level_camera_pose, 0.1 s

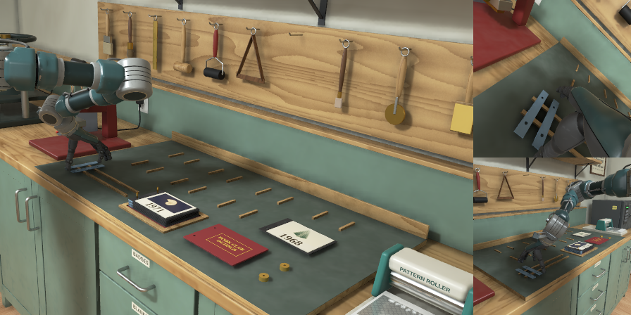R -465 564 1576, 1 100 1, 64 -1 77, 96, tips 15 -12 123, 24 127 113, 4 127 121, -15 127 113, -28 77 109. Base. Camera 612, 2 31 95, 100 -6 0
R384641644501600501564499577096t500500500i500500500m500500500r500500500l500500500 B500500500

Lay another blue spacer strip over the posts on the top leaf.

R384644644501600501564498576096l499500500
